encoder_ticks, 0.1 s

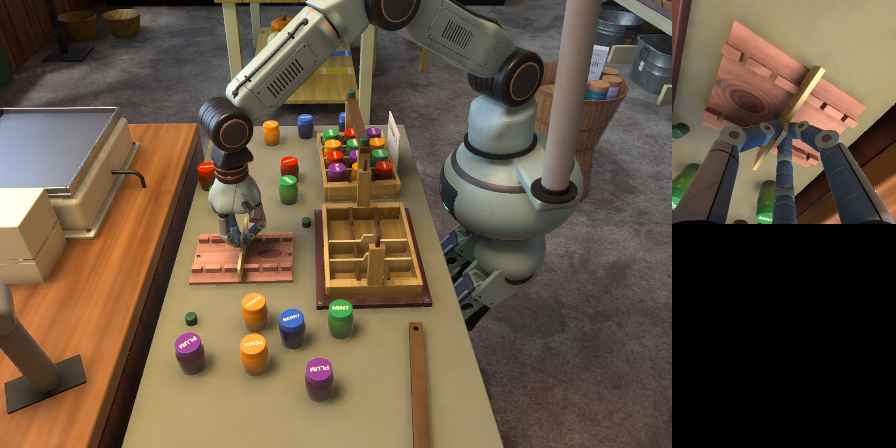R joints -27 45 72 -5 55 29, 536 278 52, 1 0 -100, 100 1 1, 0, tips 0 -11 146, 5 4 146, -6 4 145. Torso joints 268. Base. Camera 388 1062 715, -4 -78 -63, -100 4 1
1744,2565,2866,1996,2673,2373,0,0,-11,146,5,4,146,-6,4,145,268,0,0,2048

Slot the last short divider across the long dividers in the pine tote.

1742,2548,2867,1997,2689,2356,21,0,11,132,-19,-12,125,18,-11,124,268,0,0,2048
